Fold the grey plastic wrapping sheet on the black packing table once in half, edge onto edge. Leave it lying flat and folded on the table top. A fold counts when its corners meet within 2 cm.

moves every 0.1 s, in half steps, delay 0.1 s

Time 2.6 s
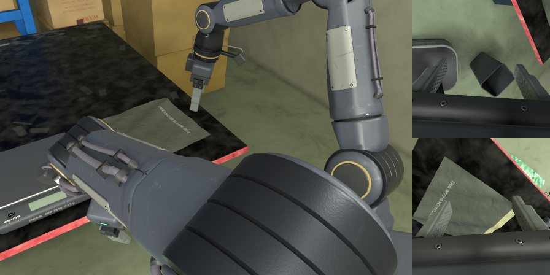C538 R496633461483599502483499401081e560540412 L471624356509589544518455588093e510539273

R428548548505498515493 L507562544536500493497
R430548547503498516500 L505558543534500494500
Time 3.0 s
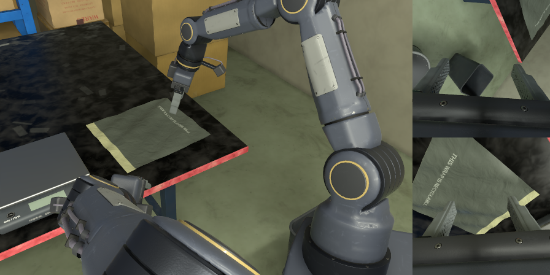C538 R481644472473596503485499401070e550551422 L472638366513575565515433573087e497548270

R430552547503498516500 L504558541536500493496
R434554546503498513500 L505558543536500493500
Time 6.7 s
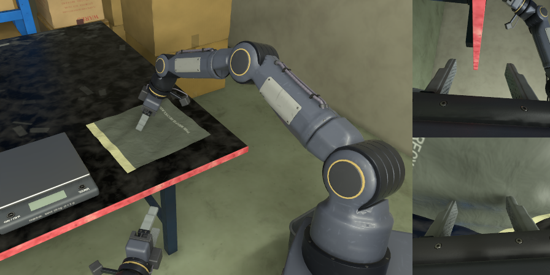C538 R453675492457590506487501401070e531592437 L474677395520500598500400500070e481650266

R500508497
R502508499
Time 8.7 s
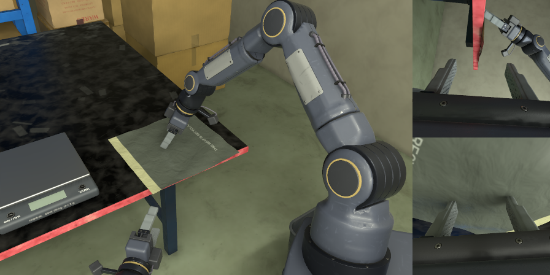C538 R477676470456590508483501401070e549566434 L474677395520500598500400500070e481650266

R558500448500502500500
R558500448500504500500
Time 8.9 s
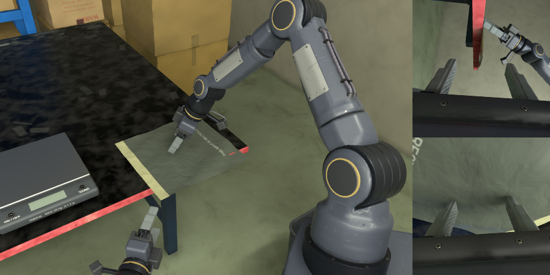C538 R482676466457590508482501402070e551564433 L474677395520500598500400500070e481650266

R558502450
R550502457
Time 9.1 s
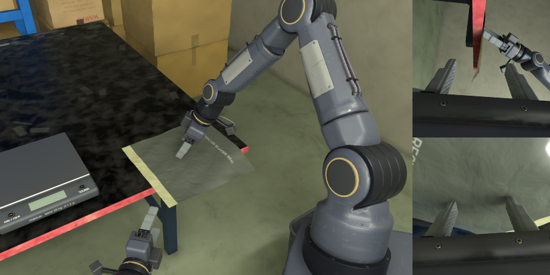C538 R488676460456590509481501402070e555560432 L474677395520500598500400500070e481650266

R539502466499502498500
R524502479
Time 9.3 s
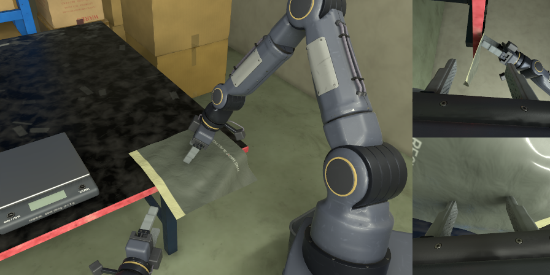C538 R494676455456590509480501402070e558558431 L474677395520500598500400500070e481650266

R511500491
hold
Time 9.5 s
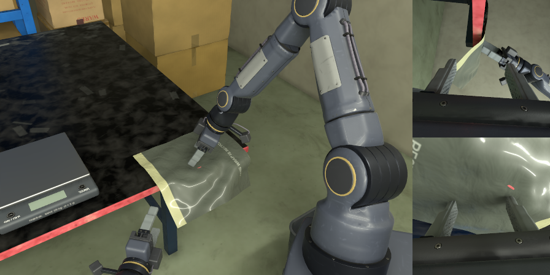C538 R497676453457590509479500402070e560557431 L474677395520500598500400500070e481650266

hold
hold
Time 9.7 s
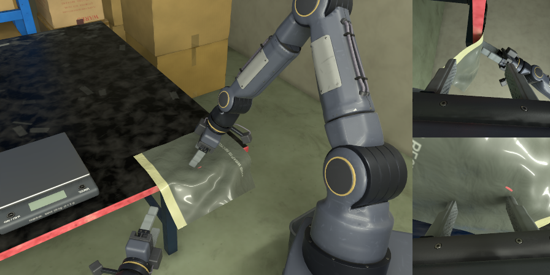C538 R497676453457590509479500402070e560557431 L474677395520500598500400500070e481650266

hold
hold
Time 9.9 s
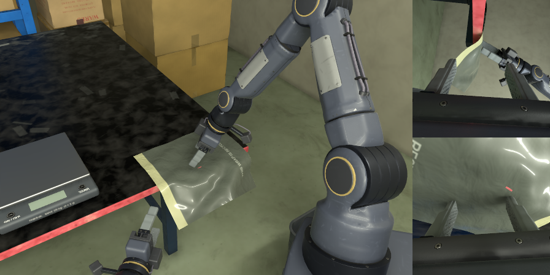C538 R497676453457590509480500402070e560557431 L474677395520500598500400500070e481650266

hold
hold
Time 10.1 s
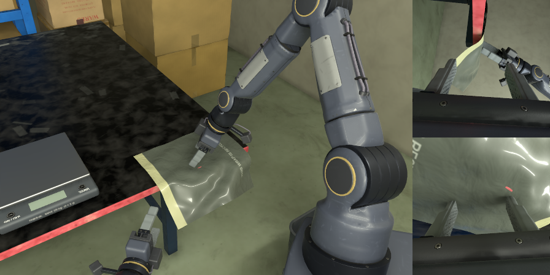C538 R497676453457590509480500402070e560557431 L474677395520500598500400500070e481650266

hold
hold
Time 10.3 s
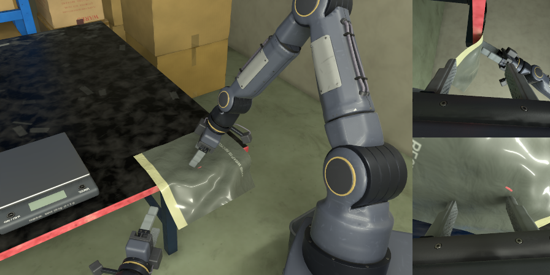C538 R497676453457590509480500402070e560557431 L474677395520500598500400500070e481650266

hold
hold
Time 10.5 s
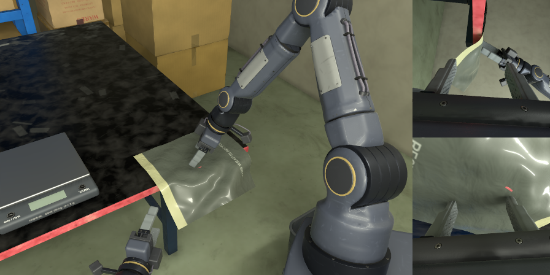C538 R497676453457590509480500402070e560557431 L474677395520500598500400500070e481650266

hold
hold
L507510526500500500520
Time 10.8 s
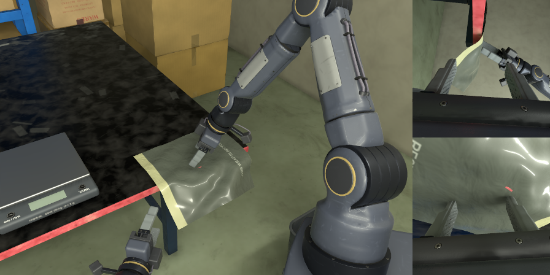C538 R497676453457590509480500402070e560557431 L474677395520500598500400500070e481650266

L514522554
L518518567e504500573
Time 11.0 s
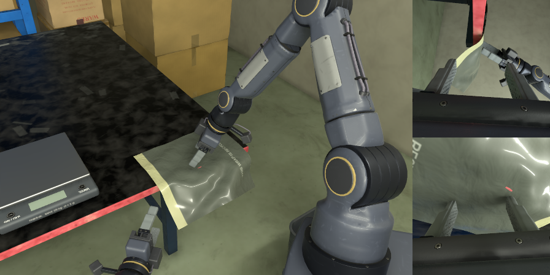C538 R497676452457590509480500402070e560557431 L474678396520500598500400500070e481651268

L512508561e497482571
L512500561e499478569
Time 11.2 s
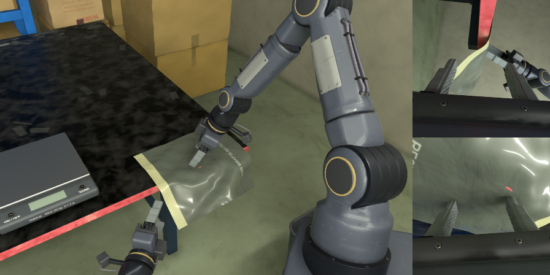C538 R497676453457590509480500402070e560557431 L476681404520500598500400500072e482651276

L515498564500500500479e506484571
L514494562e510486567
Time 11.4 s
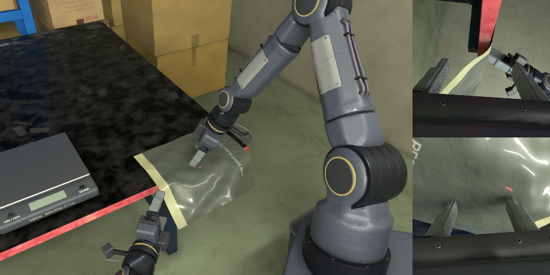C538 R497676453457590509480500402070e560557431 L477681411520500598500400500090e481649283

L512490551500498500460e510484557
L507480533500498500460
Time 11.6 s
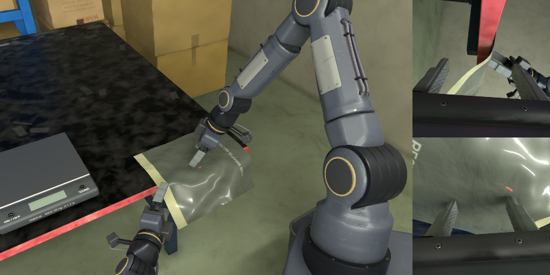C538 R497676453457590509480500402070e560557430 L479681418521500598500400500090e482647291

L505474515500500500460
L501480504500500500460
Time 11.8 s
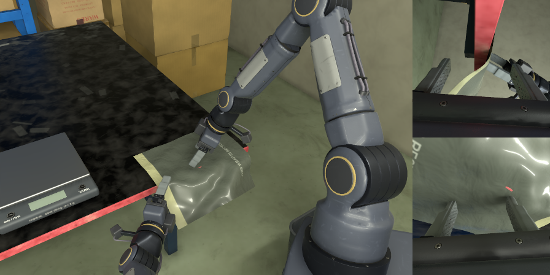C538 R497676453457590509480500402070e560556431 L480679422520500598500400500079e483645295

L503490500500500500463
hold
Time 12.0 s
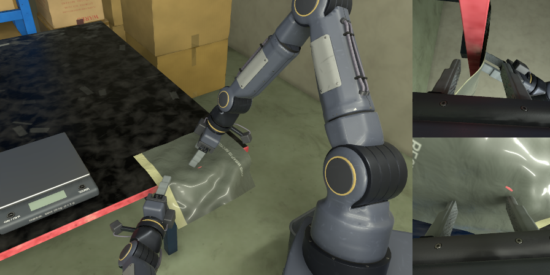C538 R497676453457590509480500402070e560556431 L480677423520500598500400500051e483644295

L500498497501500502460
L500498497501500502460
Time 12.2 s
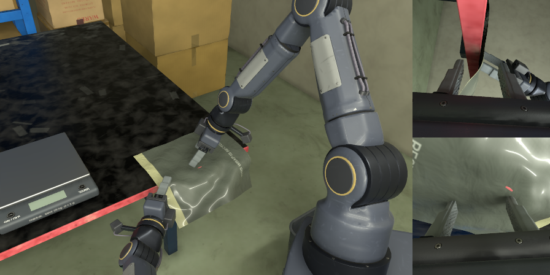C538 R497676453457590509480500402070e560556431 L480677423520500598500400500042e482644295

L502498499500500500472
hold
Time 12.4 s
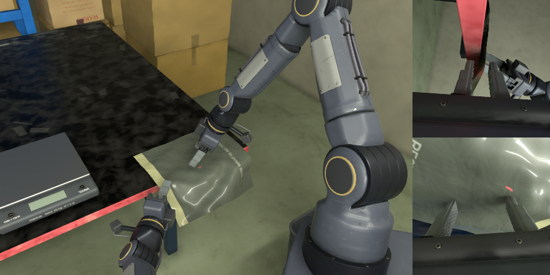C538 R497676453457590509480500402070e560556431 L480677423520500598500400500013e483644295

hold
hold
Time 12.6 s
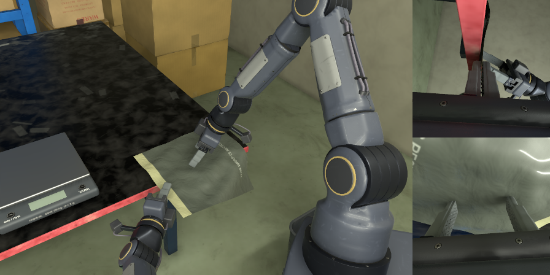C538 R497676453457590509480500402070e560556431 L480677423520500598500400500002e483644295

hold
hold
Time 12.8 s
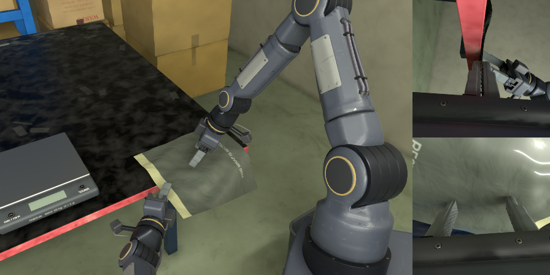C538 R497676453457590509480500402070e560556431 L480677423520500598500400500002e483644295

hold
hold
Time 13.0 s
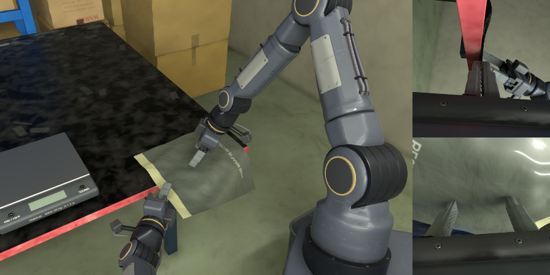C538 R497676453457590509480500402070e560556431 L480677423520500598500400500002e483644295

hold
hold
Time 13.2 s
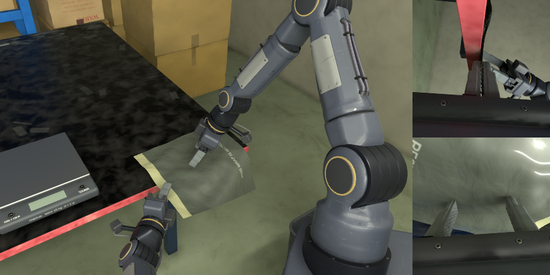C538 R497676453457590509480500402070e560556431 L480677423520500598500400500002e483644295

hold
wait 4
R508478501512494505500
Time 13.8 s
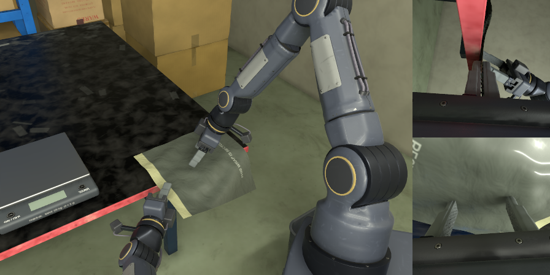C538 R497676453457590509480500402070e560556431 L480677423520500598500400500002e483644295

R517456501523486509500
R524452500529482512500 L502498496
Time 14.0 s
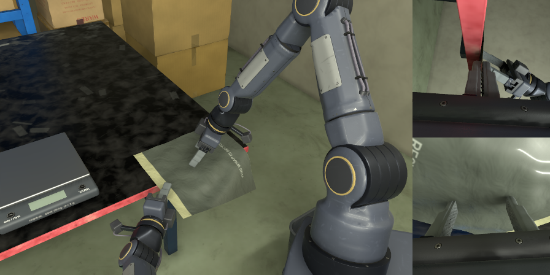C538 R497675453456589511481503402070e561555430 L480677423520500598500400500002e483644295

R527464501529482512500
R533472501529482512500
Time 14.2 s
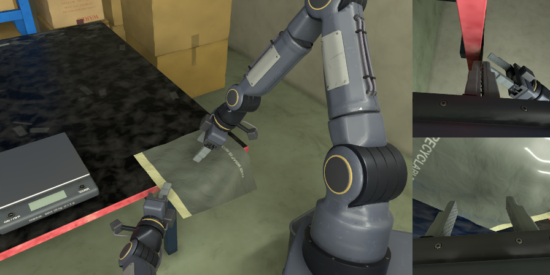C538 R500670453451586517488513402070e567552428 L480677423520500598500400500002e483644295

R538474501530482514500 L502498499
R544476502530482514500
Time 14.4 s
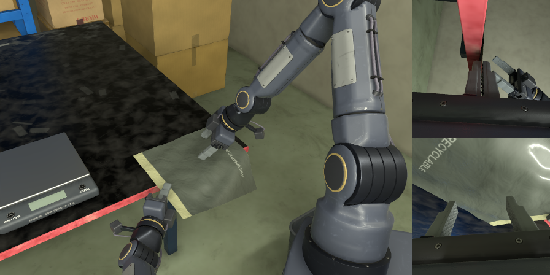C538 R503667453446581523493523403070e574552428 L480677423520500598500400500002e483644295

R547478499529482512500
R550480500527482513500
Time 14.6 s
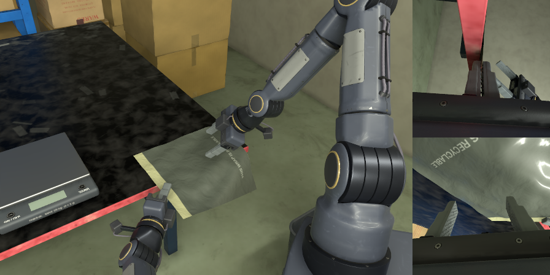C538 R508664454441576528499534406070e582553429 L480677423520500598500400500002e483644295

R552482500529482515500
R555486500530482514500e588530495
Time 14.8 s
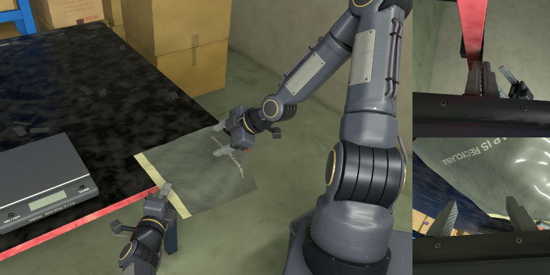C538 R513662454436570531503543410070e590554428 L480677423520500598500400500002e483644295

R555488500529482512500e584532491
R557490501529482512500e575530489
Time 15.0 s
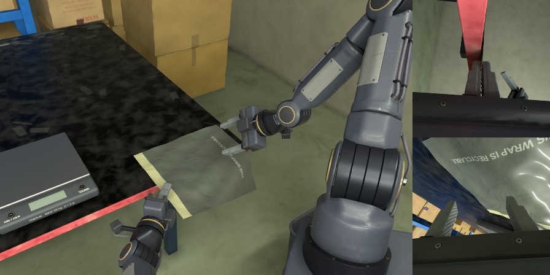C538 R519661454430563534507553416070e599556428 L480677423520500598500400500002e482644295

R557494501530482514500e557526490
R554498501530482514500e544526493
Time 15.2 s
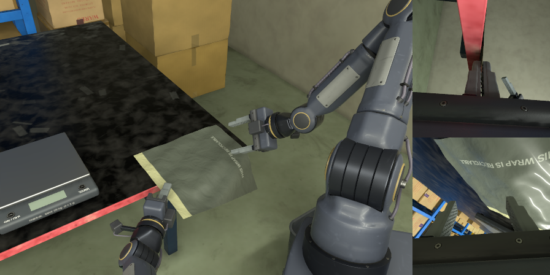C538 R524660454425556536509562422070e607559426 L480677423520500598500400500002e482644295

R551500501529482512500e533524498
R550504500529482512500e526526506
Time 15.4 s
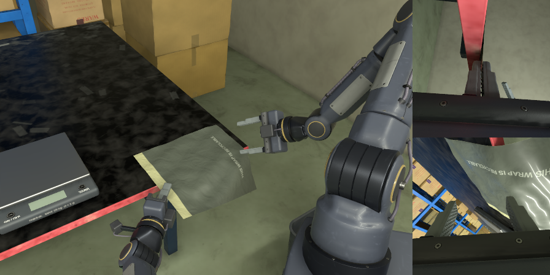C538 R530660454420548536511571431070e612562425 L480677423520500598500400500002e482644295

R548508498529482512500e522532510
R546510498529482512500e517538514
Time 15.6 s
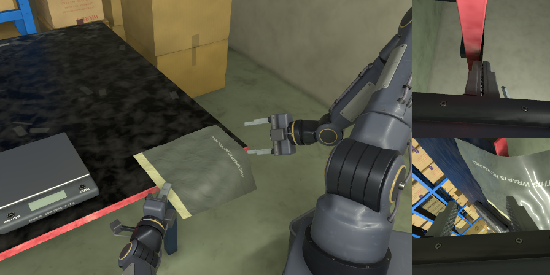C538 R536660455416540536512579440070e615564425 L480677423520500598500400500002e482644295

R541512499529482512500e513542518
R537518500530480514500e512550524
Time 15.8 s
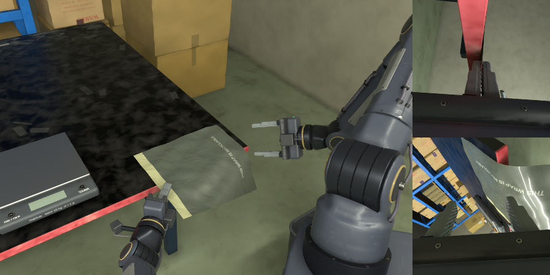C538 R540661455412533534512585449070e617568427 L480677423520500598500400500002e482644295

R531522500529482512507e509556526
R528530499529482512500e506564529
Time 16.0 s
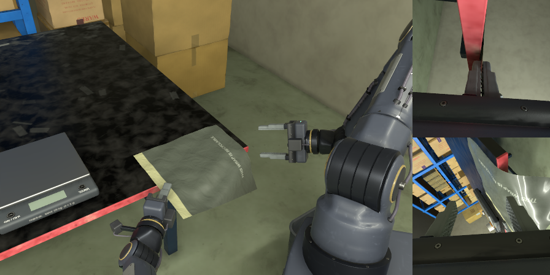C538 R545663455408525531511591460070e619573429 L480677423520500598500400500002e482644295

R523538499529482512516e500572531
R517546498529482512500e489580536
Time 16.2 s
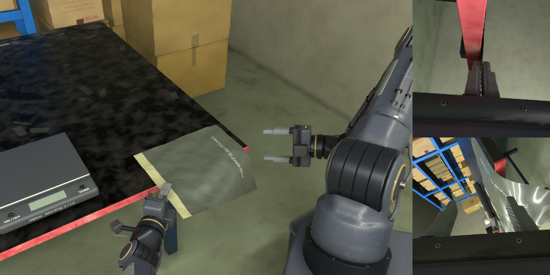C538 R548666455405518527509595471070e619580432 L480677423520500598500400500002e482644295

R511552498529482512524e489586533
R506556498530482514500
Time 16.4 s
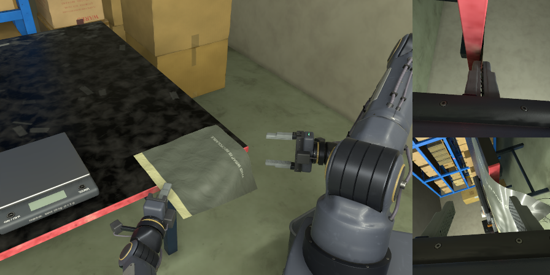C538 R549671455403511522507598481085e619588436 L480677423520500598500400500002e482644295

R500554497527484513500
R499534498516490507500
